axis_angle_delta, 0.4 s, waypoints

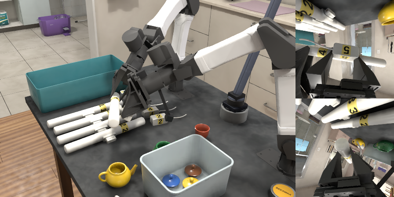R 416 -148 127, 70 49 -52, -71 48 -52, 29. L 436 -35 135, 86 -29 -42, 41 88 25, 59. Camera 771 695 629, -43 -76 -49, -87 49 0

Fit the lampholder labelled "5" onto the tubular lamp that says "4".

right position: 0.0 0.1 -0.2; rotation: -0.42 0.76 0.49 0.7; gripper: 1.9
left position: 0.3 -0.1 -0.1; rotation: 0.97 -0.04 0.24 0.6; gripper: 4.9
